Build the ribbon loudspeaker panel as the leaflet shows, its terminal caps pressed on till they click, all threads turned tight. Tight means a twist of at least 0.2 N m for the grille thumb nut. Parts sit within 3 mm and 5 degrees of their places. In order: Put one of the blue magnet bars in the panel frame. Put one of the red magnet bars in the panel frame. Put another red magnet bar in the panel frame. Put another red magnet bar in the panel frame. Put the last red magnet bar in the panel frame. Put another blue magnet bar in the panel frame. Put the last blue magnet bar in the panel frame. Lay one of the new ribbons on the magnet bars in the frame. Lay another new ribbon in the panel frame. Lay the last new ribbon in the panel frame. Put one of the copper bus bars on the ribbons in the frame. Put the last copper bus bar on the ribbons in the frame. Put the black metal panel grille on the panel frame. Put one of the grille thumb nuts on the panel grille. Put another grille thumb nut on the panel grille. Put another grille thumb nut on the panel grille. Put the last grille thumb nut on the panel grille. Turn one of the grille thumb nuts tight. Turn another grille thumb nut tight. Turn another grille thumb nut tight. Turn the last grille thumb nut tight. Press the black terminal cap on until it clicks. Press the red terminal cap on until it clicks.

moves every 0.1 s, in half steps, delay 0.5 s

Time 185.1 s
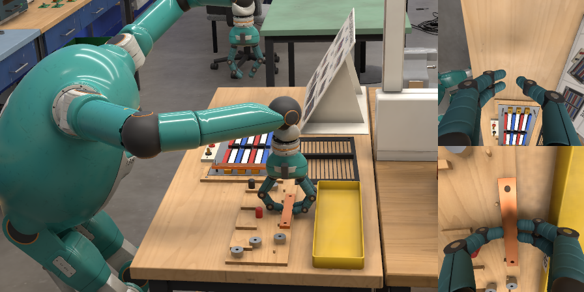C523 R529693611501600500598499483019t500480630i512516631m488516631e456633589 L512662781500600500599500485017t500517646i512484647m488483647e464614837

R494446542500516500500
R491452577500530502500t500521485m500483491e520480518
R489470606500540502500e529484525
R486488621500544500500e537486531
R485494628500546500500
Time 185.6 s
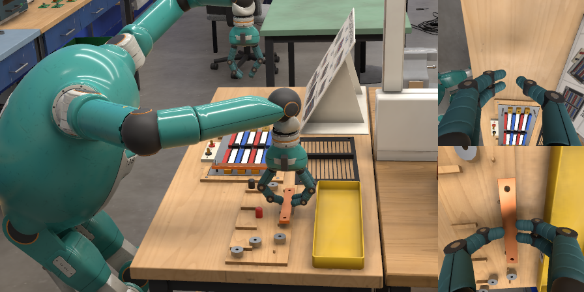C523 R529687611502600500598498482016t500482630i512514630m488515630e456632590 L512663781500600500599500485017t500517646i512484647m488483647e464614837

R485496626500548502500
R487494625500548502500
R487496625500548502500
R485496626500546500500
R485496626500546500500e550488574
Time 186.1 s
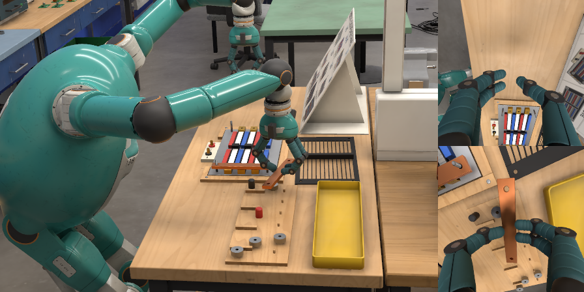C523 R527679636502600499588498452015t500481631i512514630m488514630e462627595 L512663781500600500599500485017t500517646i512484647m488483647e464614837

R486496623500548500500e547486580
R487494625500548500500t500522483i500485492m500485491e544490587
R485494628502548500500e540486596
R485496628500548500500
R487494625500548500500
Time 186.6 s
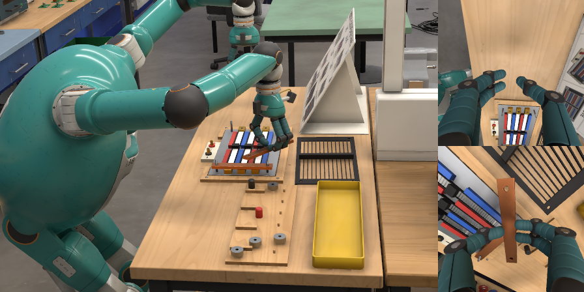C523 R523678671501600498559498420015t500481631i512513630m488513630e476627610 L512663781500600500599500485017t500517646i512484647m488483647e464614837

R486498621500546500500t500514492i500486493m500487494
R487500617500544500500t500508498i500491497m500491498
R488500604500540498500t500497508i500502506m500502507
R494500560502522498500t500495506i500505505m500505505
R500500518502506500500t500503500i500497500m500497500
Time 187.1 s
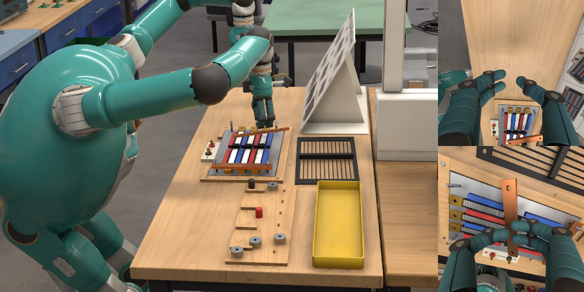C523 R520677705500600498519498402000t500495621i512505626m488504625e488623635 L512662781500600500599500485017t500517646i512484647m488483647e464614837

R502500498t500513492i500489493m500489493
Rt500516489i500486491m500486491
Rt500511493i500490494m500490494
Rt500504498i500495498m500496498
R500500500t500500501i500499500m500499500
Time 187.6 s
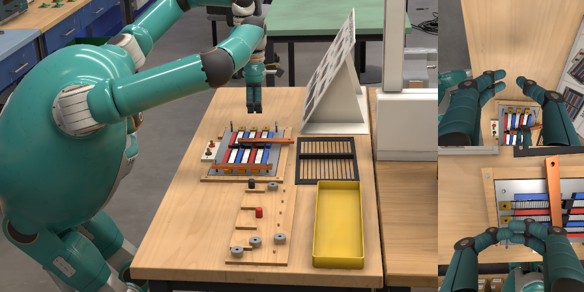C523 R517676730500600498488498401000t500494627i512505630m488505630e491622660 L512663781500600500599500485017t500517646i512484647m488483647e464614837

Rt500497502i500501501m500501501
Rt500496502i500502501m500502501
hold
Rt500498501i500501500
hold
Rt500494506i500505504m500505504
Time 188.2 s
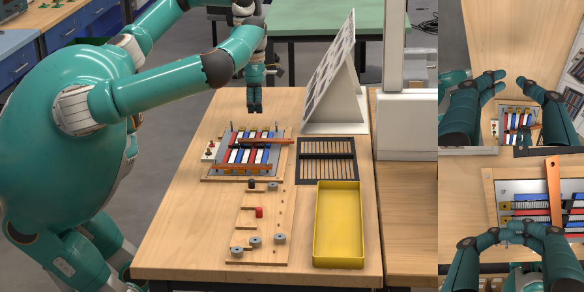C523 R517676729500600498488498401000t500497627i512502630m488502630e491622660 L512662781500600500599500485017t500517646i512484647m488483647e464614837

Rt500476517i500525517m500525517
Rt500453520i500553519m500553519
Rt500442511i500560511m500560511
Rt500457501i500541501m500541501
Rt500476497i500520496m500520496
Rt500490498i500510497m500510497
Rt500495499i500506498m500506498
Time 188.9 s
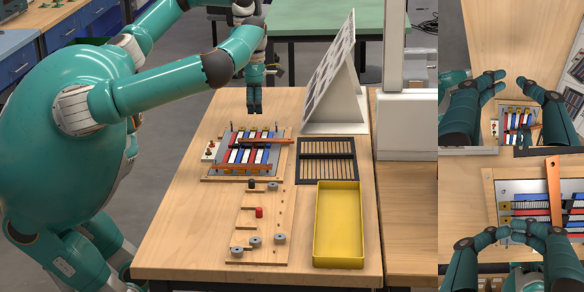C523 R517676729500600498488498401007t500487636i512511637m488511637e491622660 L512662781500600500599500485017t500517646i512484647m488483647e464614837

R500498500t500502499i500499499m500499499 L500500498t500503500i500497500m500497500
R500482492t500511499i500489499m500489499 L505502483500508500500t500508500i500492500m500492500
R500466478t500511499 L509504462500520502500
R500468439t500511499i500490499m500490499 L514508430500536502500
R502480400t500508500i500489500m500489500 L521510404500548502500
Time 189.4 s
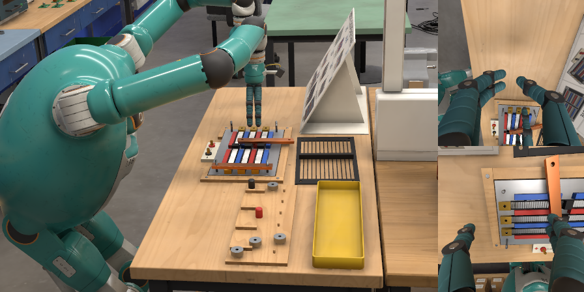C523 R517676729500600498488498401126t500427646i512571648m488571648e491622660 L512662781500600500599500485017t500517646i512484647m488483647e464614837

R502488377t500506500i500488500m500488500 L525512391499554504500
R501490375t500505500i500488500m500488500 L524512387499556504500e571494418
R501490375t500506500i500488500m500488500 L522514387498556502500e566494411
R500490378t500507500i500488500m500488500 L522512389498556502500
R501490375500500500500t500508500i500488500m500488500 L524512389496556503500
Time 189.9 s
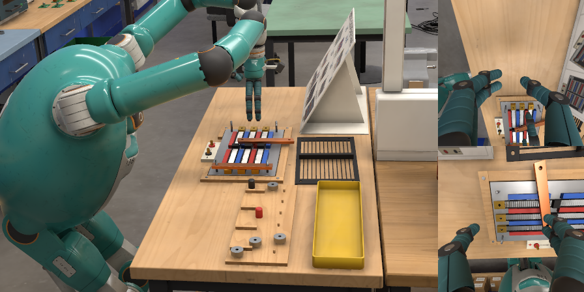C523 R517671723500600498488498401106t500438646i512561647m488561647e490619654 L514663773499600500596501471032t500525646i512476647m488476647e470613832

R503490375t500509500i500488500m500488500 L526512389496556503500
R501490375500500502500t500509500i500488500m500488500e442500414 L524512389496556503500
R502490377t500509500i500488500m500488500e437498421 L522512389496554503500
R502490377500500500500t500511500i500489500m500489500 L522516396496552503500
R502490377t500512500i500495500m500495500 L520522408496546501500
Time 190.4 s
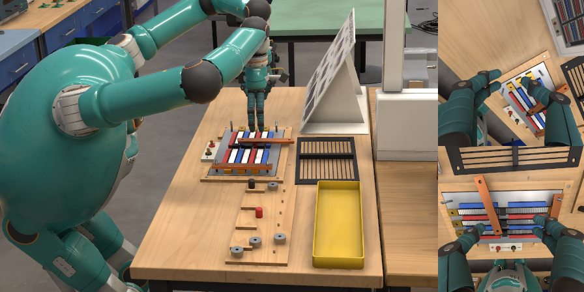C523 R517668690500600499488499401078t500448646i512543647m488543647e483619624 L520667742496600501568504427033t500525646i512476647m488476647e489613809

R502490381500500500500t500512500i500496500m500496500 L513528444496528501500
R502490391t500509500i500499500m500499500 L506530478498512500500
R500492420t500507498i500492498m500492498 L502520498
R499494447t500503500i500499500m500499500
R501498473t500507498i500496499m500496499
